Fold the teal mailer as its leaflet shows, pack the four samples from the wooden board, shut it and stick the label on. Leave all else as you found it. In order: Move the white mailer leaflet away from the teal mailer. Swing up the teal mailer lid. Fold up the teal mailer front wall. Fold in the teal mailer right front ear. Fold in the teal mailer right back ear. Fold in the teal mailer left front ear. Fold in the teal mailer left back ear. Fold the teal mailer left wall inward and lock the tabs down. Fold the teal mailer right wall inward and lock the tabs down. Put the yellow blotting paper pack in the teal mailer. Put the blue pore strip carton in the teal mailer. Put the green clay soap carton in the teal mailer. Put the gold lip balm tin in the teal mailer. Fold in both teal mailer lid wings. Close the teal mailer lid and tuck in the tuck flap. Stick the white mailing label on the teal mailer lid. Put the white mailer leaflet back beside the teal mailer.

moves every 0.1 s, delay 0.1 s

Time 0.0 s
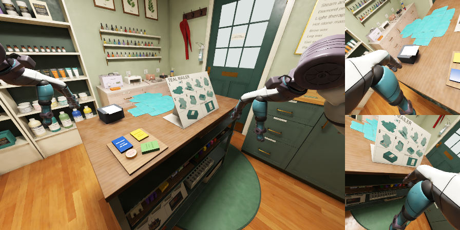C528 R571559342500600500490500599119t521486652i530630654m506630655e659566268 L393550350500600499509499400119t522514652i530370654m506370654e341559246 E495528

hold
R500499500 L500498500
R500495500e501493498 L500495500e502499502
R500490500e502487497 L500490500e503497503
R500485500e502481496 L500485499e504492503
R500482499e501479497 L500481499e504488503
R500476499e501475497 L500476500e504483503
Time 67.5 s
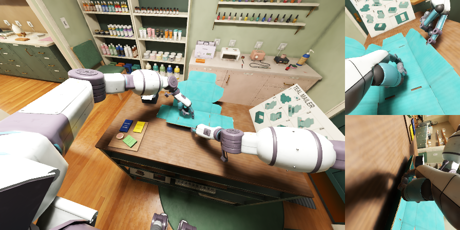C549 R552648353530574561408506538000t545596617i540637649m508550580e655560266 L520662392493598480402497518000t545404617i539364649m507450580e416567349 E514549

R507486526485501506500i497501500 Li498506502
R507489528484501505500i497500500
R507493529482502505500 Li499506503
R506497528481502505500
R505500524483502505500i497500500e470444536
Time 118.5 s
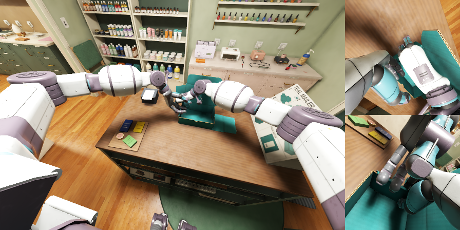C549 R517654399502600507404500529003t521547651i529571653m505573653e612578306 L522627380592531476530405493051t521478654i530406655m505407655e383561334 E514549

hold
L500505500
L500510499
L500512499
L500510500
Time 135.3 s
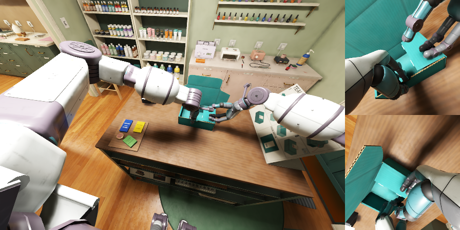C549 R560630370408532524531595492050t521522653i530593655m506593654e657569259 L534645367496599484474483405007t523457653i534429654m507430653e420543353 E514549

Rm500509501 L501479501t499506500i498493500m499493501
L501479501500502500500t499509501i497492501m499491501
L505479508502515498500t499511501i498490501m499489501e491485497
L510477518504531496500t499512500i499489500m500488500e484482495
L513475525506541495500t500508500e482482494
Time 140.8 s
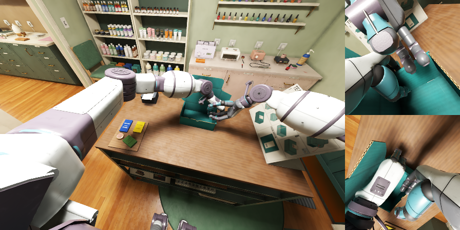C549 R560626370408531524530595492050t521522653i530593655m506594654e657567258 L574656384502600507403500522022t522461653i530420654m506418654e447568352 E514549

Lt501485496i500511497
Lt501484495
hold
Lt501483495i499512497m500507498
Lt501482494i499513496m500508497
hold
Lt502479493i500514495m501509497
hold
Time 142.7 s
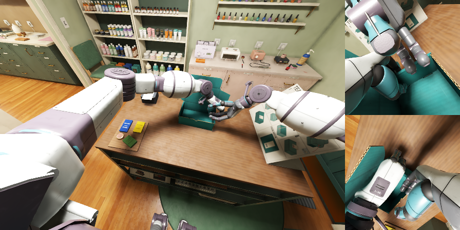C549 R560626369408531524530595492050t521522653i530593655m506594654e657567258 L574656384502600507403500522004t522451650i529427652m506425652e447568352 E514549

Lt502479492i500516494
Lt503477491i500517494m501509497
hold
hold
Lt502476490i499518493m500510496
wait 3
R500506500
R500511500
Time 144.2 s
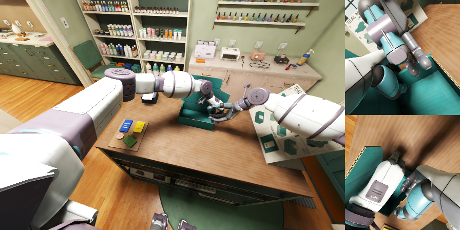C549 R560631370408532525531595492047t521522653i530593655m506587653e657569259 L574656384502600507403500522004t521452651i529429653m506427653e447569353 E514549

R499509500m500511502
Rm500515503
Rm500517503
Rm500520503
R498508500m499521503 L500498500
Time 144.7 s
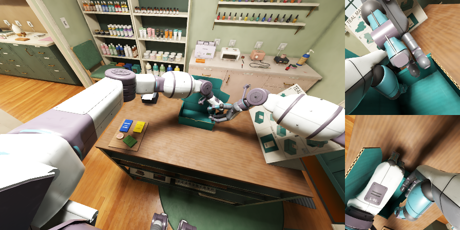C549 R561632370409533525532594491045t522523653i530593655m506583652e657569260 L574656384502600507403500522004t521452651i529429653m506427653e447569353 E514549

R498509500m499523503
R499510500m499525503
Rm499527503
R499510499m500529503
Rm500530503
Rm500531502
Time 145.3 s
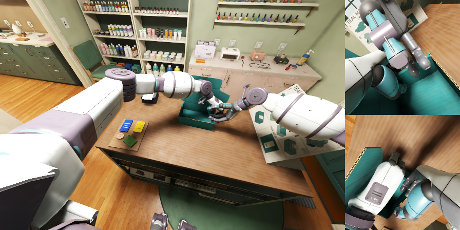C548 R560631370409534525532594491046t522523653i530593655m506585653e656569260 L574656385502600507402500522004t521452651i529429653m506427653e447569353 E514549

Rm500532502
Rm500533501
R500512499m500533501
Rm500533501
Rm499534500
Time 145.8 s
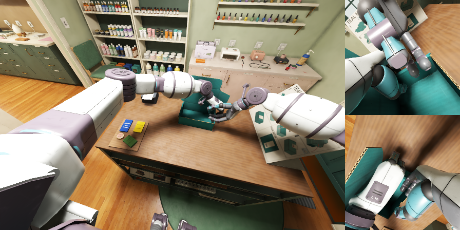C548 R560631370409534525533594490047t522523653i530593655m506589654e656569261 L574656385502600507402500522004t521452651i529429653m506427653e448569353 E514549

hold
Rm499534500
Rm500534500
Rm500534500
Lt501487496i500509497m500505498
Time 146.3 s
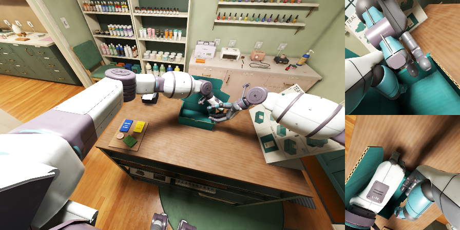C548 R560631370409535525533594490048t522523653i530593655m506591654e656569261 L574656385502600507402500522004t521452651i529429653m506427653e448569353 E514549

Rm500535499 Lt500499500i500501500m500501500
Lt500501500i500499500m500499500
hold
Lt500500499i500500499m500499499
Lt500501500i500499500
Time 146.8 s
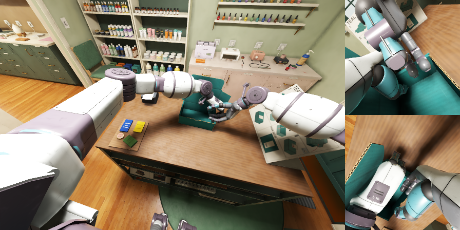C548 R561630371410535525534594490050t522523653i530593655m506595655e657569261 L574656384502600507403500522008t520454652i529426654m506425654e448569353 E514549

Rm499531499 Lt500505500i500496500m500495500
Rm499530499 Lt501510501i501491501m500491501
Lt501510501i501491501
Rm499529499 Li501495501m500497501
Li501500500m500501500
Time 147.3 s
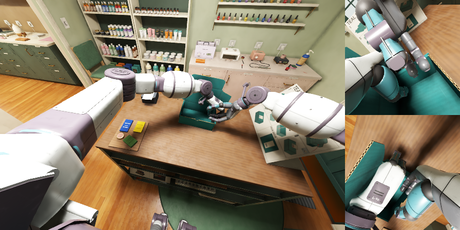C548 R561630371410536524534593490051t521523653i530593655m506595655e657568261 L574655384502600507403500522027t521464652i529417654m506416654e448568353 E514549

Lt500502501i500501500
Rm499528499 Lm500501500
Rm499528500
hold
Rm499527500
L501494502
L501481501
Rm500526499 L501469501e494480504
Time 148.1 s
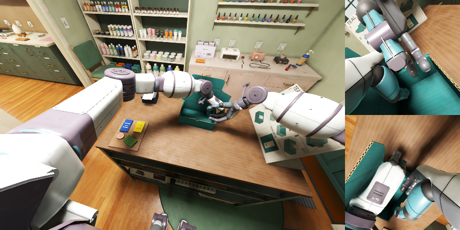C548 R561630371410536524534593490051t521523653i530593655m506595655e657568261 L574653384502600507403500522028t521466653i530418655m506418654e447567354 E514549

Rm500525500 L500466500e494477504
R502506498502499504500t500503500i500498500m500504500 L500467500e494478504
R507489496503497503500m500501500 L501467499e494480503
R514478494504490498500t501512499i500493499m500496499 L493472501499499500500t500503500i500497500m500497500e488483502
R522473492506480489500t501522495i499486497m500490497 L478478503499497500500e476485499
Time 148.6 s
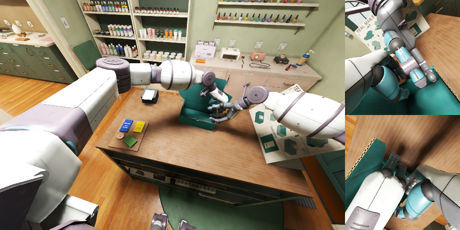C549 R562628368409535522534594492048t522525653i530591654m506596655e658566257 L573636382502600507403500522028t521466653i530418655m506418654e442555354 E514549

R524482488507473481500t501522495i499486497m500489498 L462491503499495500500m500497500e465491497
R522492487507470478500t499494501i500503501m500501501 L453501502498495500500t500504500i500496500m500496500e459497495
R521495488507470477500t499487504i501507503m500501502 L451502505498494500500t500502500i500498500m500498500e456498494
R522495489506469476500t499490503i501505502m500501501 L452500507498494500500t500505500i500495500m500495500e456497492
R522496488506469476500t500496501i500501500m500497500 L453502505497494501500t501502500i500499500m500499500e458498490
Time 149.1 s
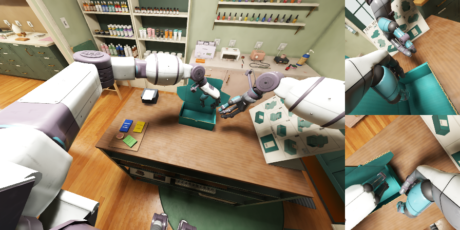C549 R574620362423563489559576526035t521532653i530586655m506589654e659556261 L554631385502600506401501513038t521471653i530413655m506413654e422552352 E514549

R521495487506469476500 L453501504497494501500t501505500i500496500m500496500e459497489
R521493488509470478500i500501500m500498500e503482497 L452499504498494500500t500502500i500499500m500499500e459496487
R521494491513470482500e507486487 L451502504498494500500t500505500i500495500m500495500e459498486
R521492500518471491500t500499500e512493472 L451502505498494501500t500502500i500498500m500498500e461498484
R519491510523474503500e515502460 L452501505498494501500t500504500i500495500m500495500e462498483
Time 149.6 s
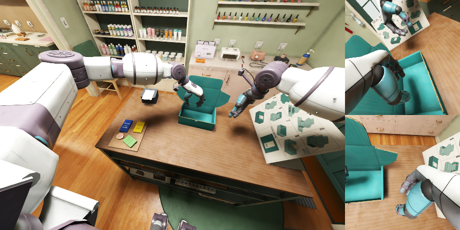C549 R587617356462588472557546569035t521530653i530586654m506586654e661549257 L530630387501600504400501503048t521476653i530408655m506408654e401550345 E514549

R518491518525478513500e516508454 L453500504498494501500t500502500i500499500m500499500e463497482
R517492522526480519500e513512456 L453501504498494500500t500505500i500496500m500496500e464498481
R515492523526481520500 L455500504498494500500t500502500i500499500m500499500e466498481
R514491523524483519500 L457500504498494500500t500505500i500495500m500495500e469497481
R512494521521486517500 L460502501498493501500t500501500i500499500m500499500
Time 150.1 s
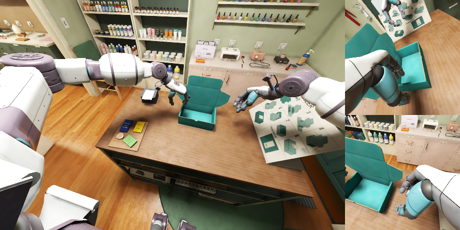C549 R593612367449586493517517597036t521530653i530586654m506586654e666554240 L506629390501600502400501492057t521481653i530404655m506404654e382548336 E514549

R509496515514492512500 L459503497499488501500t500504500i500496500m500496500
L458505492499483500500t500501500i500499500m500499500
L457508485499478500500t500504500i500496500m500496500
L459509481499474500500t500501500i500499500m500499500
R499501500 L462510479500473500500t500504500i500496500m500496500
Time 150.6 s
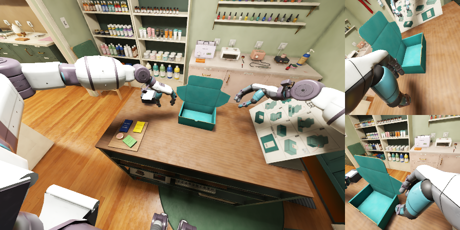C549 R596610372438579501505503600036t521530653i530586654m506586654e667557237 L485631386500600500406500465065t521485653i530399655m505399654e364546321 E514549

L464511479500473500500t501501500i500499500m500499500
L465510480500473500500t501504500i500496500m500496500
L466510480499472500500t500501500i500499500m500499500
L465509480500472500500t500505500i500496500m500496500e478502470
L464510479500472501500t500502500i500499500m500499500
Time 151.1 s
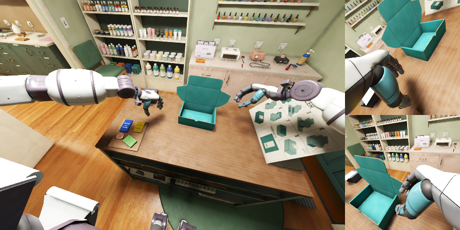C549 R596610372438579501505503600036t521530653i530586654m506586654e667557237 L467635376501600500433500426072t521488653i530396655m505396654e350548304 E514549

L464509479500472501500t500505500i500495500m500496500
L464509479500472500500t500501500i500498500m500498500
L464510479500472500500t500504500i500495500m500495500
L465510480499474501500t500507500i500493500m500493500
L477507487499483501500t500510500i500490500m500490500
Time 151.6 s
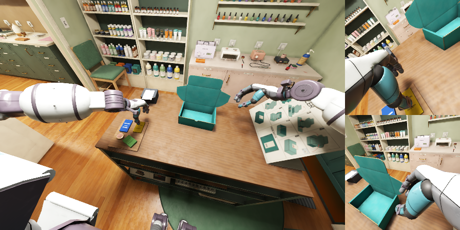C549 R596610372438579501505503600036t521530653i530586654m506586654e667557237 L449639365501600501476501403082t521493654i530391655m505391654e342549290 E514549

L490503495t500511500i500490500m500489500
Lt500510500i500491500m500491500
hold
hold
hold
